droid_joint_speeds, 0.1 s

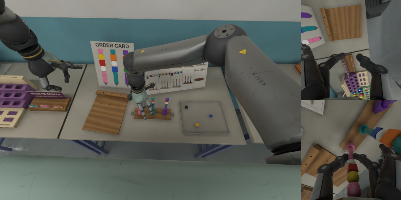R joints 89 -5 -116 78 -65 5 -44, 481 77 117, -2 0 -100, -78 -63 1, 7, tips 0 -14 143, 23 77 145, 0 11 145, -23 82 144. L joints 132 65 -127 117 -84 15 120, 446 377 334, 0 -1 -100, -95 30 0, 27, tips 0 23 144, 23 -100 131, 0 -22 146, -23 -102 129. Torso joints 850. Base. Head 2 59. Camera 123 5 761, 52 2 -86, 4 -100 0

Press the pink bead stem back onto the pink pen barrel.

[-0.01, 0.00, -0.02, -0.04, 0.01, 0.01, -0.03, 1.00, 0.000, 0.000, 0.000, 0.000, 0.000, 0.000, 0.000, 0.000, 0.000, 0.000, 0.000, 0.000, -0.01, -0.01, 0.00, -0.02, 0.01, 0.00, -0.01, 0.78, 0.000, 0.000, 0.000, 0.000, 0.000, 0.000, 0.000, 0.000, 0.000, 0.000, 0.000, 0.000, -0.001, 0.000, 0.000, 0.00, 0.00, 0.00]
